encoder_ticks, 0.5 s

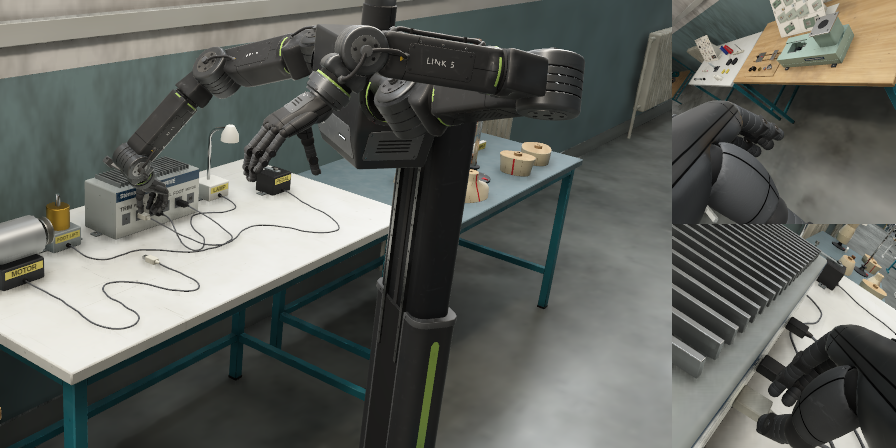R joints 63 54 -116 60 -109 74 -10, 388 -565 80, 10 -22 -97, -81 -58 5, 16, tips 13 24 105, 17 52 107, 3 53 105, -11 47 103, -24 47 91. L joints 50 119 -35 122 106 -59 16, 369 431 526, 0 0 -100, -100 0 0, 81, tips 13 10 103, 18 -89 104, 3 -90 105, -11 -90 102, -24 -88 86. Torso joints 921. Base. Camera 762 1580 936, -36 -86 -37, -93 35 9
2769,2666,727,2729,805,2895,1937,16,13,24,105,17,52,107,3,53,105,-11,47,103,-24,47,91,2620,3398,1646,3442,3249,1372,2230,81,13,10,103,18,-89,104,3,-90,105,-11,-90,102,-24,-88,86,921,0,0,2048

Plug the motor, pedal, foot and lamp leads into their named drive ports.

2827,2597,644,2901,853,2931,2152,34,13,16,105,17,62,106,3,63,105,-11,62,103,-23,64,92,2620,3398,1645,3442,3248,1373,2230,81,13,10,103,18,-89,104,3,-90,105,-11,-90,102,-24,-88,86,922,0,0,2048
